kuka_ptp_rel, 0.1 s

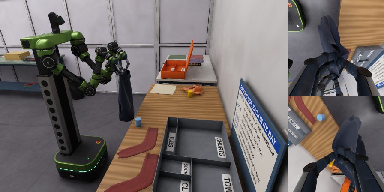R joints -27 37 126 -40 -105 -149, 588 -61 377, 43 7 -90, -79 51 -34, 0, tips 0 -8 146, 12 10 147, -12 6 146. L joints -12 37 126 7 -105 -157, 589 55 376, 24 -38 -90, 97 0 26, 0, tips 0 11 144, 12 -7 145, -12 -4 146. Torso joints 576. Base. Camera 1107 -1450 849, -21 88 -42, 98 21 -5

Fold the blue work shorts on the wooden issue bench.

R: PTP_REL {A1 0.01, A2 0.24, A3 0.06, A4 -0.04, A5 -0.22, A6 -0.20}
L: PTP_REL {A1 0.01, A2 0.29, A3 -0.02, A4 0.01, A5 -0.26, A6 0.03}
SET_torso({t1 -4.3})
